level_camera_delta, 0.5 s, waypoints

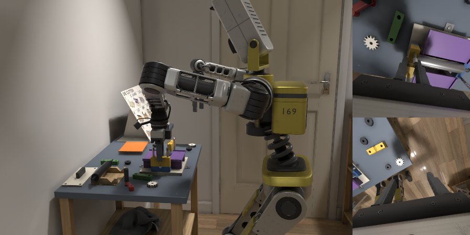R 101 324 1705, 0 100 0, 42 0 91, 75. L -72 441 1306, 0 100 0, 15 0 99, 20. Base. Camera 511, -1 21 98, 100 2 0

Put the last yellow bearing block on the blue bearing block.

R448543472500560500467 L500480497500500500515 B500500500
